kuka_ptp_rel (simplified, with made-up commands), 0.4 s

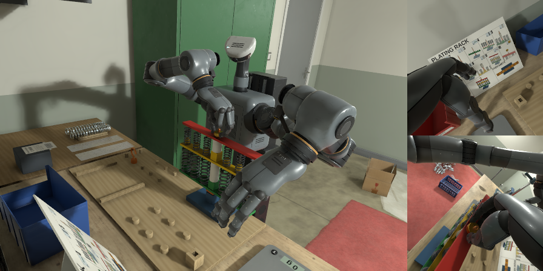R joints 109 25 -58 92 116 -68 -6, 375 239 1194, 0 0 -100, -20 98 0, 21, tips 16 29 123, 25 66 124, 6 66 124, -13 40 61. L joints 36 88 -2 78 98 -85 6, 560 532 1174, 0 -26 -97, -100 1 0, 96, tips 17 13 122, 29 -106 123, 6 -107 125, -18 -107 121. Torso joints 617. Camera 898 809 1486, -59 -72 -38, -79 61 6

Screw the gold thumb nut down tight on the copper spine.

R: PTP_REL {A1 13.61, A2 6.26, A3 -13.09, A4 12.08, A5 -15.84, A6 5.58, A7 53.44}
R: GRIP(5.3)
R: SET_thumb({thumb_x 0.5, thumb_y 2.1, thumb_z -1.5})
R: SET_index({index_x 0.0, index_y -1.0, index_z -0.5})
R: SET_middle({middle_x 0.0, middle_y -1.5, middle_z -1.0})
R: SET_ring({ring_x -0.1, ring_y 0.6, ring_z -2.7})
L: PTP_REL {A1 0.33, A2 -0.05, A3 -0.22, A4 0.00, A5 -0.11, A6 -0.09, A7 0.11}
